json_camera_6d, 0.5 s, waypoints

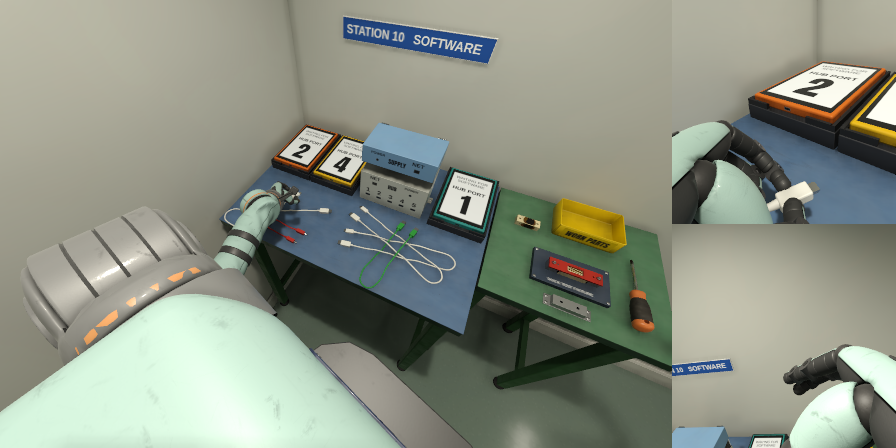R 418 -58 98, -61 -12 78, 64 -65 40, 81, tips 13 -10 103, 18 89 104, 3 90 105. L -123 -84 832, 56 16 81, 53 69 -50, 3, tips 16 -27 90, 15 -48 92, 5 -38 53. Base. Head 43 52. Camera 658, -3 -60 -80
{"right": {"position": [0.418, -0.058, 0.098], "rotation": [-0.461, -0.750, -0.474, 0.644, -0.651, 0.403], "gripper": 0.081, "thumb": [0.013, -0.010, 0.103], "index": [0.018, 0.089, 0.104], "middle": [0.003, 0.090, 0.105]}, "left": {"position": [-0.123, -0.084, 0.832], "rotation": [0.637, -0.709, -0.303, 0.528, 0.687, -0.499], "gripper": 0.003, "thumb": [0.016, -0.027, 0.090], "index": [0.015, -0.048, 0.092], "middle": [0.005, -0.038, 0.053]}, "base": [0.000, 0.000, 0.000], "head": [0.748, 0.901]}

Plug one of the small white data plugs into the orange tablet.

{"right": {"position": [0.418, -0.058, 0.098], "rotation": [-0.463, -0.749, -0.474, 0.644, -0.652, 0.400], "gripper": 0.081, "thumb": [0.013, -0.010, 0.103], "index": [0.018, 0.089, 0.104], "middle": [0.003, 0.090, 0.105]}, "left": {"position": [-0.160, -0.115, 0.858], "rotation": [0.465, -0.869, -0.169, 0.803, 0.494, -0.332], "gripper": 0.000, "thumb": [0.018, -0.045, 0.079], "index": [0.019, -0.031, 0.080], "middle": [0.005, -0.038, 0.053]}, "base": [0.000, 0.000, 0.000], "head": [0.748, 0.900]}
